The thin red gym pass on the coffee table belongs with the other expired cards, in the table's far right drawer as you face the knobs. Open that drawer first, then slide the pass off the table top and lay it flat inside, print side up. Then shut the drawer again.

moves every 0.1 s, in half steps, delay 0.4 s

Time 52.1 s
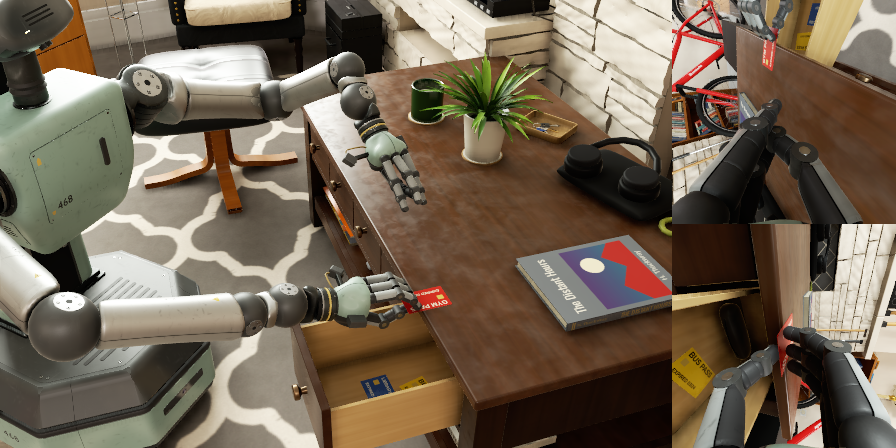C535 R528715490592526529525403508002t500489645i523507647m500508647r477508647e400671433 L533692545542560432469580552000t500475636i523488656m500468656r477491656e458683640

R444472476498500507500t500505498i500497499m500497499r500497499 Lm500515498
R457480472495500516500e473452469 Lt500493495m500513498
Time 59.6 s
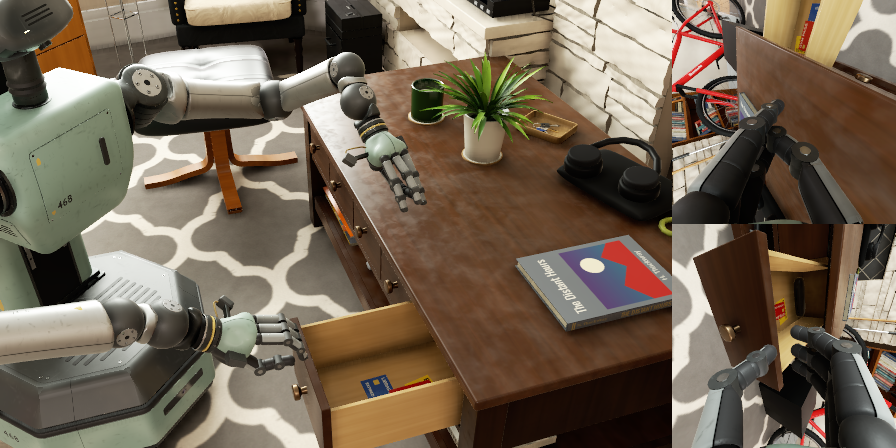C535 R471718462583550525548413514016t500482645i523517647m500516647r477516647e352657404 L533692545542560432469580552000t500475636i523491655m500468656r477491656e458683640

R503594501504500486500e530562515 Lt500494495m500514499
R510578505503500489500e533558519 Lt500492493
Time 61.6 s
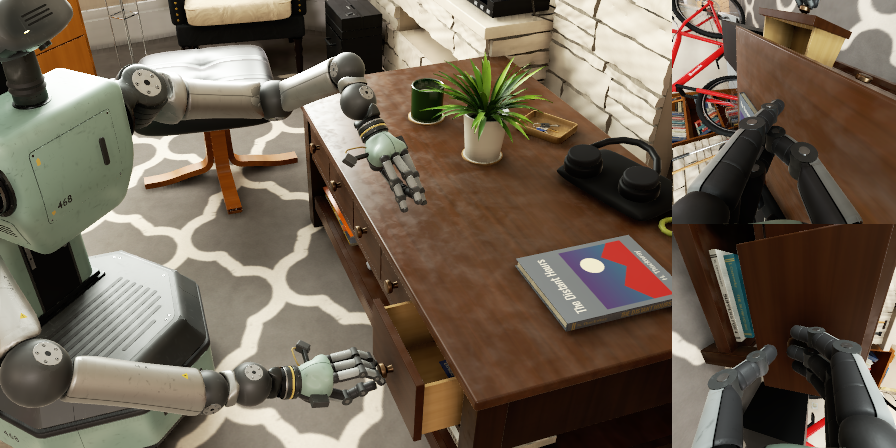C535 R516748476592528528527404508011t500482645i523517647m500511645r477516647e390689431 L533692544542560432469580552000t500475636i523491655m500467656r477491656e458683640

R534494514m500521505 Lt500495496m500514499
R533494512m500522505 Lt500495495
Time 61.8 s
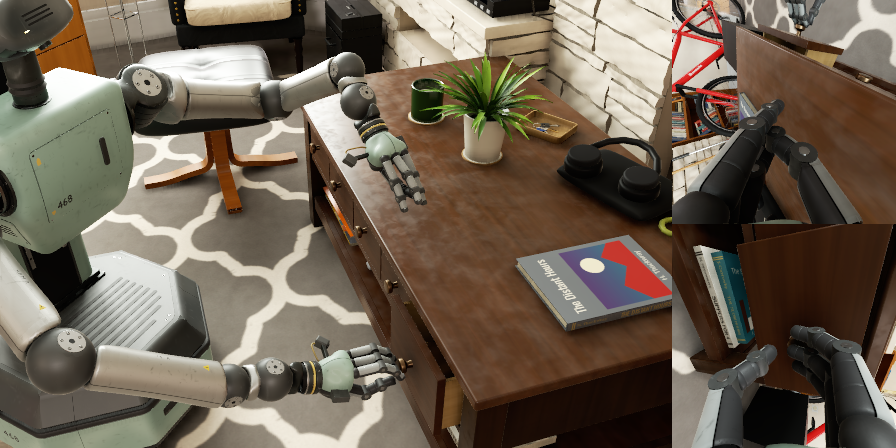C535 R524748478592528528527404508011t500482645i523517647m500511646r477516647e395690437 L533692544542560432469580552000t500475636i523491655m500467656r477491656e458683640

R532494513m500523505 Lm500514500
R529494512m500523505
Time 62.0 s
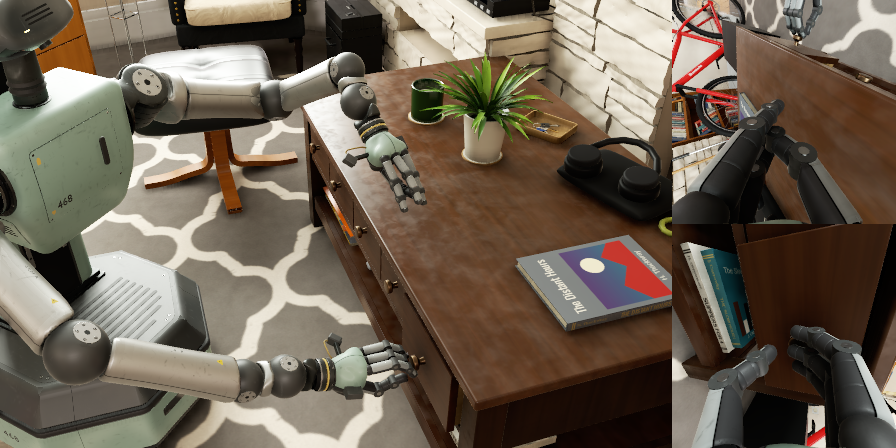C535 R527749479592528528527404508011t500482645i523517647m500512646r477516647e397691440 L533692544542560432469580552000t500474636i523491655m500467655r477491656e458683640

R522492510m500524505
Rm500524505 Lm500514499
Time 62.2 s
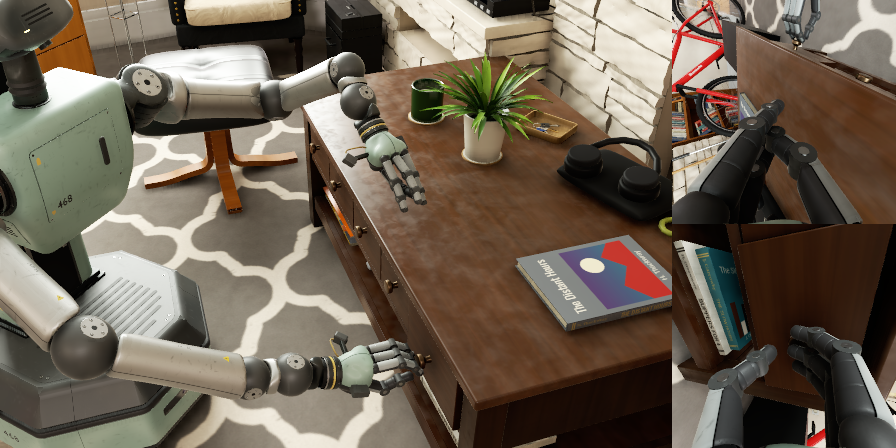C535 R530749480592528528527404508012t500482645i523517647m500512646r477516647e400692444 L533692544542560432469580552000t500474636i523491655m500467656r477491656e458683640

Rm500526506 Lm500518497
R508494506m500527506 Lt500494495m500515498
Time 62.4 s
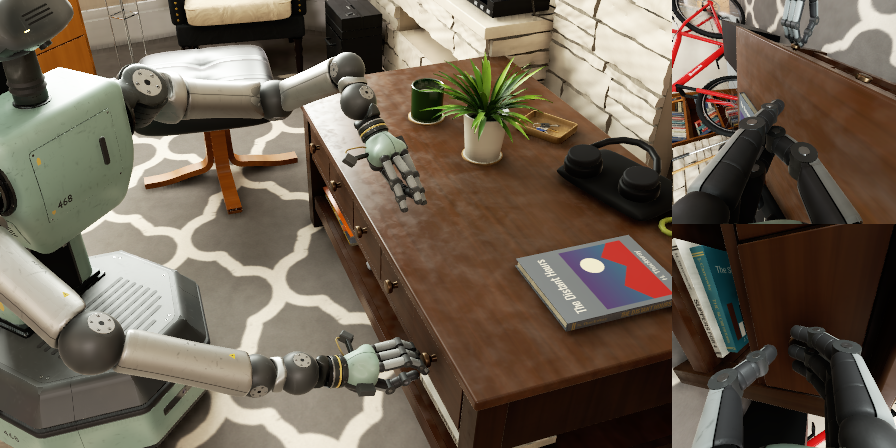C535 R533749481592528528527404508012t500482645i523517647m500513646r477516647e401692447 L533692544542560432469580552000t500475636i523491655m500467656r477491656e458683640

Rm500528506 Lm500514498
R515492508m500529506 Lm500513499
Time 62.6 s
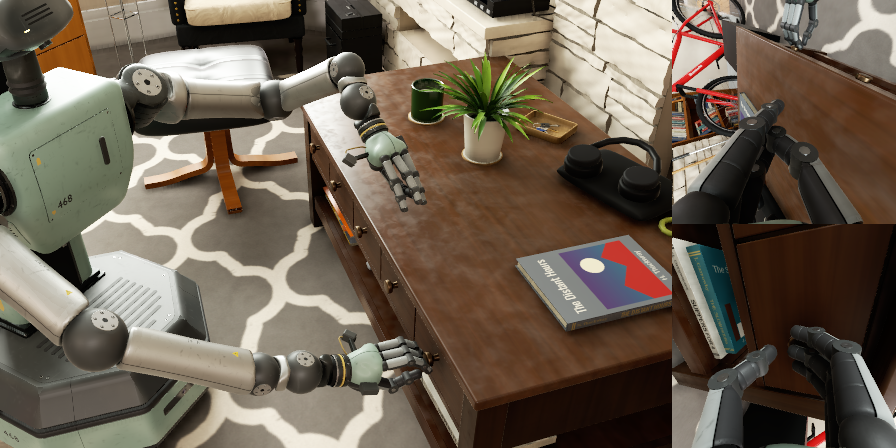C535 R533749481592528528527404508012t500482645i523517647m500512645r477516647e402692447 L533692544542560432469580552000t500475636i523491655m500468656r477491656e458683640

R518492509
R517494507m500531507
Rm500532508 Lt500494494m500513500
Rm500533508
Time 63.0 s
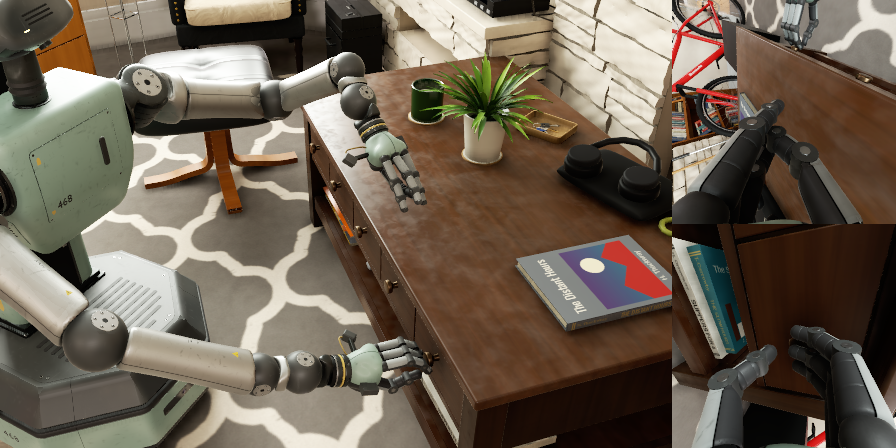C535 R533749481592528528527404508012t500482645i523517647m500512644r477516647e402692448 L533692544542560432469580552000t500475636i523491655m500468656r477491656e458683640

Rm500534508
R513492506t500498500i500501500m500537508r500502500 Lm500517498
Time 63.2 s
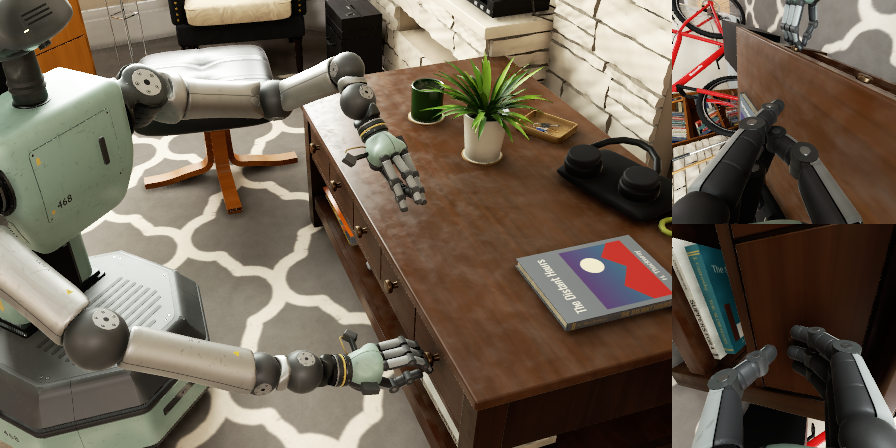C535 R534749481592528528527404508011t500482645i523517647m500511643r477516647e402692448 L533692544542560432469580552000t500475636i523491655m500468656r477491656e458683640

R495486504500500500500t500495500i500504500m500541507r500505500 Lt500494495
R473476500499500503500t500492500i500508500m500546505r500508500 Lt500493494m500514498
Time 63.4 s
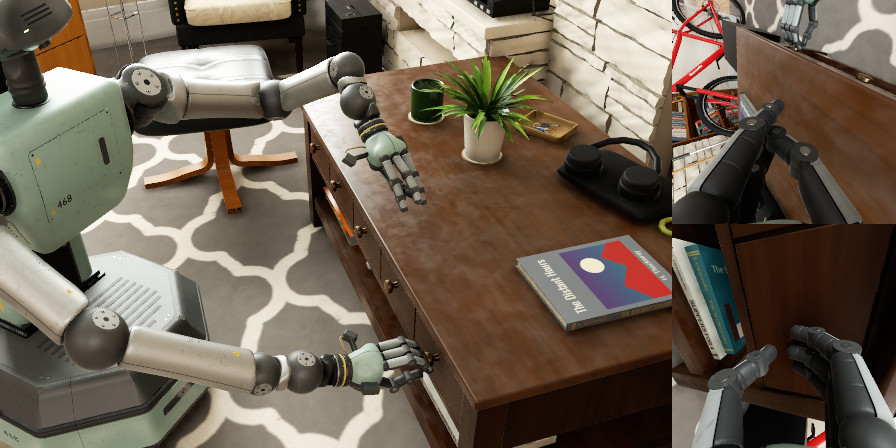C535 R534749481592528528527404508011t500482645i523517647m500511644r477516647e402692448 L533692544542560432469580552000t500476636i523491655m500467657r477491656e458683640

R451462497t500489500i500511500m500548500r500511500e472460433 Lt500492494
R434462492499500503500t500488500i500512500m500529496r500512500e461456424 Lt500491493
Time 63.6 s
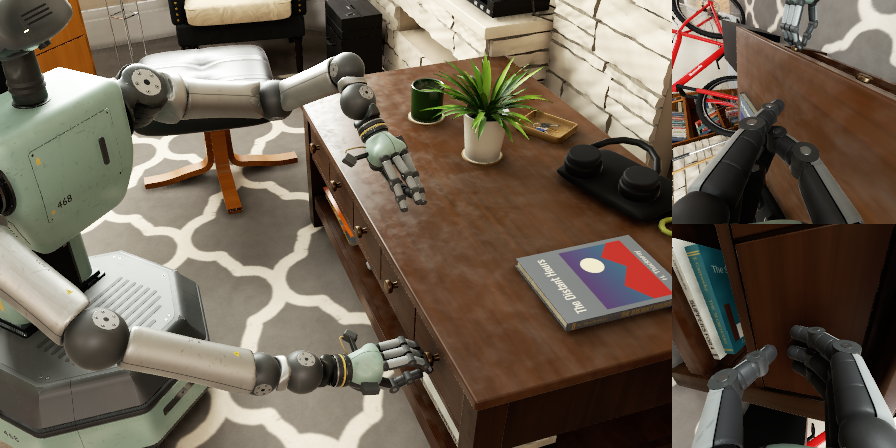C535 R533749481592528528527404508012t500482645i523517647m500512644r477516647e402692448 L533692544542560432469580552000t500476636i523491655m500467657r477491656e458683640

R435476487t500487500i500512500m500495498r500512500e463464436 L498500501t500494495
R452482488499500503500t500489500i500510500m500482499r500510500e469476455 L497500499t500493495
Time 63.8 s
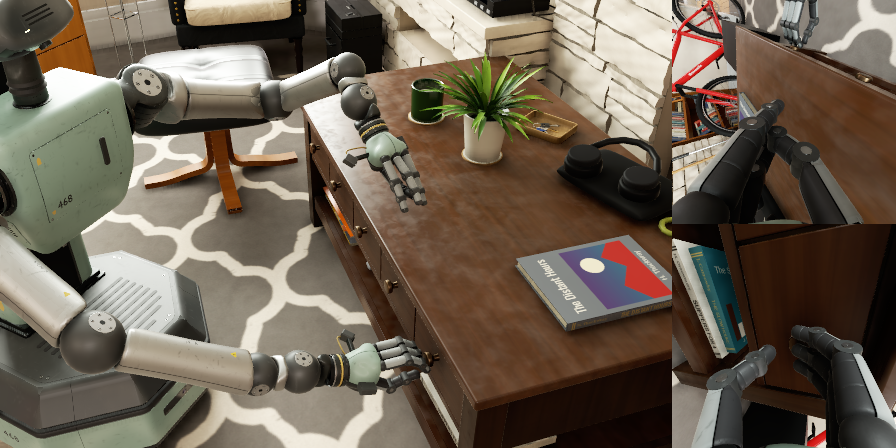C535 R530747481592529528528404508035t500479645i523520647m500531650r477520647e400690443 L534692545542560432469580552000t500476636i523491655m500468656r477491656e458683640

R475492493m500479499
L497502499t500492494m500514498
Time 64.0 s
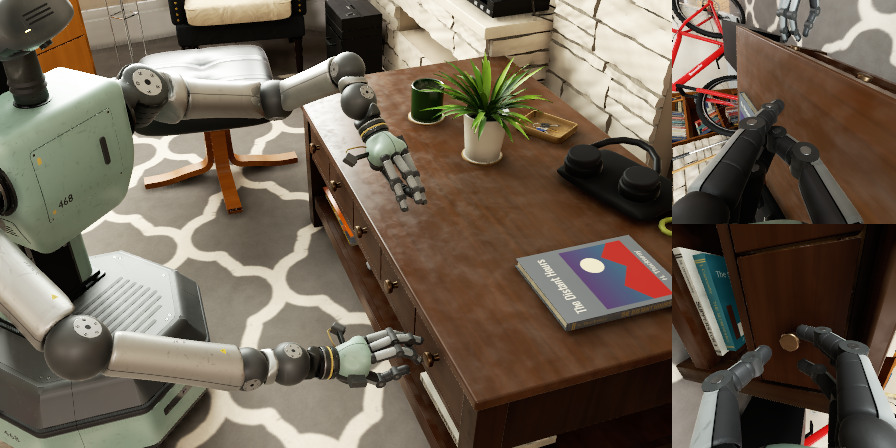C535 R524742481592530527528404509068t500473645i523526647m500558648r477526647e396686435 L534692545542560432469580552000t500475636i523491655m500468656r477491656e458683640

R501500502m500493499 L499502503t500494496
R501500502 Lt500493494
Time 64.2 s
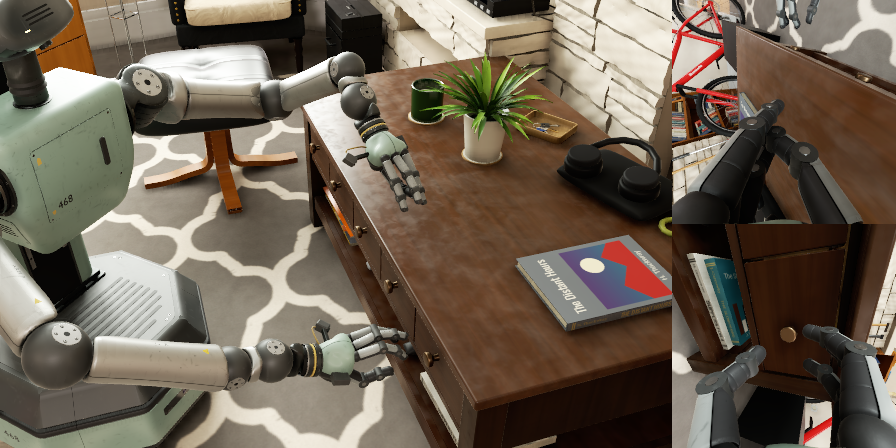C535 R519741480591530527529405509068t500468645i523531647m500554648r477531647e394684432 L533692545542560432469580552000t500475636i523491655m500467656r477491656e458683640

L498500501t500495495m500514499
hold
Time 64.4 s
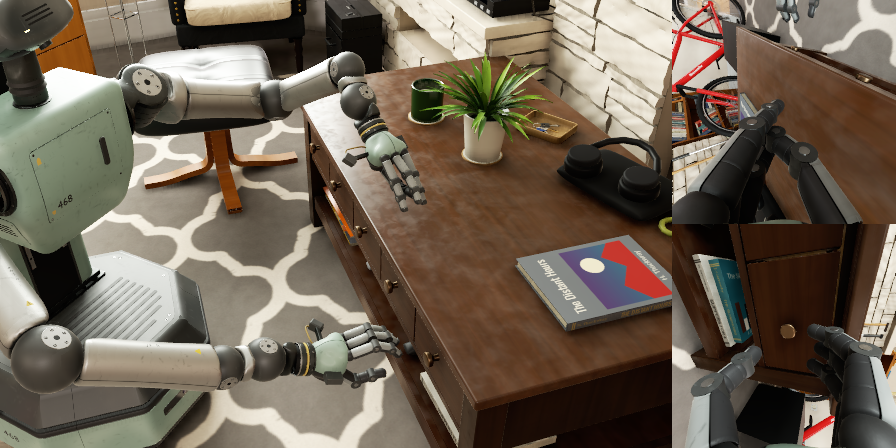C535 R517740479591531527530405509058t500463645i523536647m500539647r477535647e391683429 L533692544542560432469580552000t500475636i523491655m500467656r477491656e458683640

hold
Lm500514500
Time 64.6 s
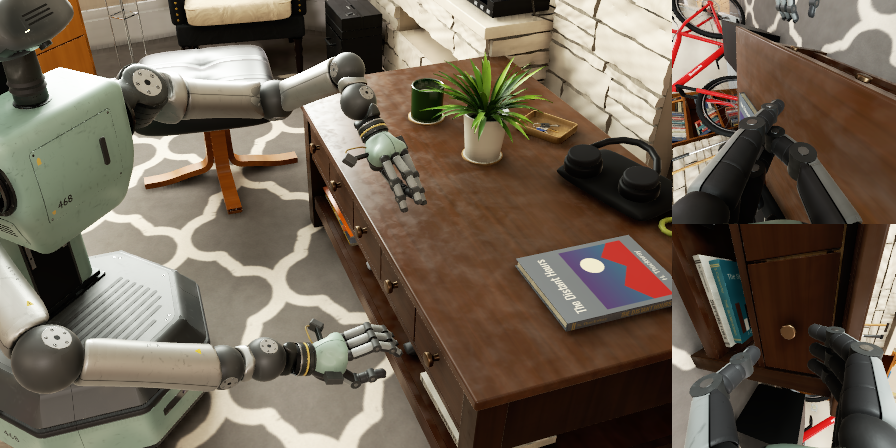C535 R517740479591531527530405509057t500462645i523536647m500537647r477536647e391683429 L533692545542560432469580552000t500474636i523491655m500467656r477491656e458683640

Lt500495495
Lm500514499
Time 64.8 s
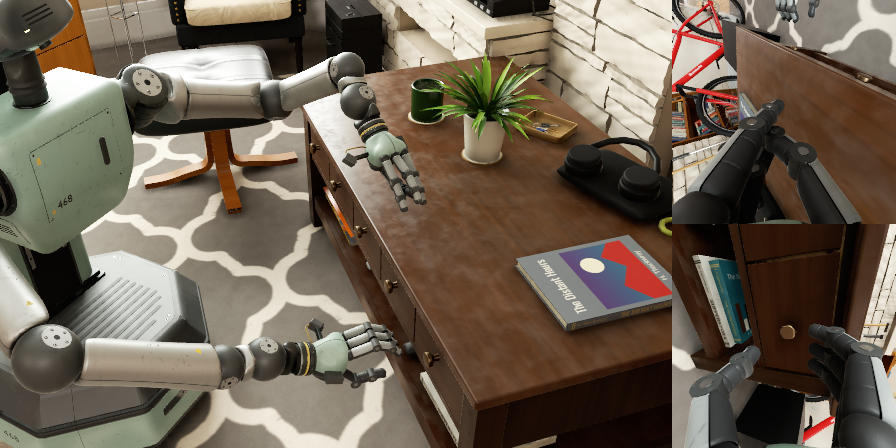C535 R517740479591531527530405509056t500462645i523536647m500536647r477536647e391683429 L533692545542560432469580552000t500474636i523491655m500467656r477491656e458683640

Lm500515498
Lt500494495m500518497
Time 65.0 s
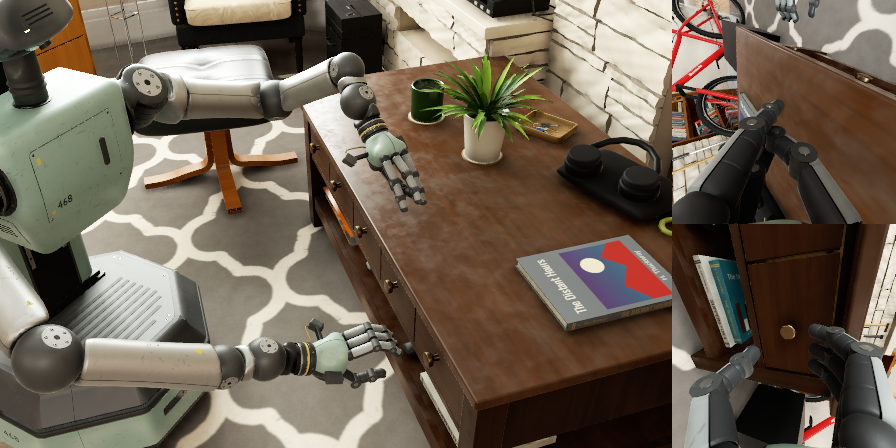C535 R517740479591531527530405509056t500462645i523536647m500536647r477536647e391683429 L533692545542560432469580552000t500475636i523491655m500467656r477491656e458683640

Lm500514498
Lm500513499
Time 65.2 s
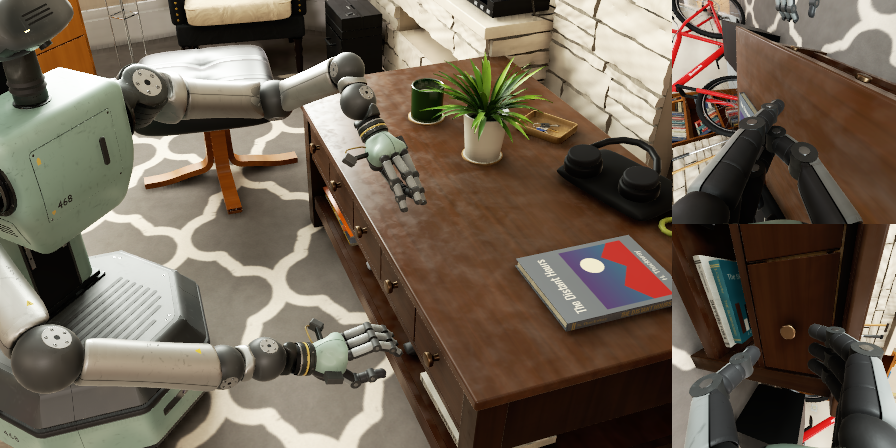C535 R517740479591531527530405509056t500462645i523536647m500536647r477536647e391683429 L533692545542560432469580552000t500475636i523491655m500467656r477491656e458683640

Lt500492493
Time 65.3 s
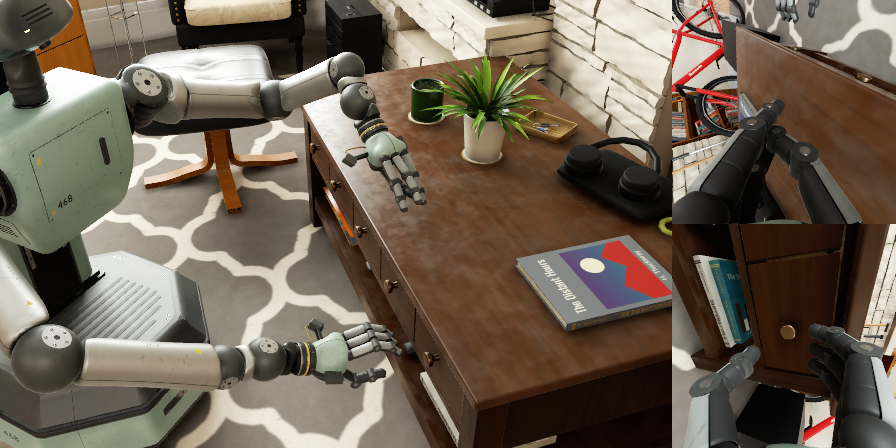C535 R517740479591531527530405509056t500462645i523536647m500536647r477536647e391683429 L533692545542560432469580552000t500475636i523491655m500467656r477491656e458683640

Lt500493493m500513500
Lt500493494
Lm500514499
hold
Lt500492494m500515498
Lt500494495m500518497
Lm500515498
Lt500493494m500514498
Lt500495495m500513499
hold
hold
hold
Lm500514499
hold
hold
Lt500494496
hold
hold
Lt500494495
Lt500493494
hold
hold
hold
hold
hold
hold
Lt500493495m500514498
hold
hold
Lt500494495
hold
Lt500494494m500515499
Lm500515500
hold
hold
Lt500494494m500516499
Lm500518497
Lm500515498
Lt500493494
Lt500494495
Lt500493494
Lt500495496
Lt500494495m500514498
Lt500493495
Lt500494495
Lt500493494m500514499
Lt500495495
hold
hold
hold
Lt500495496m500514499
hold
hold
hold
hold
Lt500495495
hold
Lm500514500
hold
Lt500494495m500514499
hold
Lt500493494m500516497
Lt500492494m500513498
Lt500492493
Lt500494495m500513499
Lt500493494
hold
Lt500493495
hold
Lm500514498
hold
Lt500494495
hold
Lt500494495m500514499
hold
Lt500494494m500514500
hold
hold
Lm500515499
Lm500519497
Lt500494495m500515498
Lm500518497
Lm500514499
Lt500494494
Lm500513500
hold
Lm500514499
hold
Lt500493494m500515498
Lt500492494m500514498
Lt500494496
Lt500494495
Lt500493494
Lt500493495
Lt500494495
Lm500514499
Lt500494494
hold
hold
hold
Lt500494495
hold
hold
Lt500495496
hold
Lm500514498
hold
Lm500514499
Lt500495495
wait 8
Lt500494496
hold
Lt500492494m500514498
Lt500491492
Lt500493494m500514499
Lt500494494
hold
Lt500494495
hold
hold
Lt500491492m500514498
Lt500494495
Lt500494495
hold
hold
Lm500514499
Lt500494495
Lt500494494
Lm500514500
hold
hold
Lm500519498
Lm500515498
Lt500494495m500518497
done
